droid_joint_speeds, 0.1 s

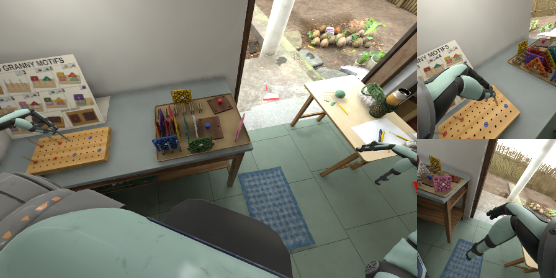R joints 19 22 32 108 110 -138 42, 421 -337 175, -15 40 -90, 94 34 0, 81, tips 13 -10 103, 18 89 104, 3 90 105. L joints -15 39 72 99 123 -125 35, 203 603 213, 15 -43 -89, -94 -33 0, 0, tips 13 -32 105, 13 -46 106, 6 -36 56. Torso joints 284. Base. Head 20 54. Camera 101 26 617, 48 20 -85, 34 -94 -3

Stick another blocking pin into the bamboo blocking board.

[0.00, -0.02, 0.01, -0.01, -0.02, 0.00, -0.02, 0.00, 0.000, 0.000, 0.000, 0.000, 0.000, 0.000, 0.000, 0.000, 0.000, 0.16, 0.06, 0.44, -0.68, -0.63, 0.14, -0.32, 1.00, 0.000, 0.000, 0.000, 0.000, 0.000, 0.000, 0.000, 0.000, 0.000, 0.005, 0.000, 0.000, 0.00, 0.00, 0.00]
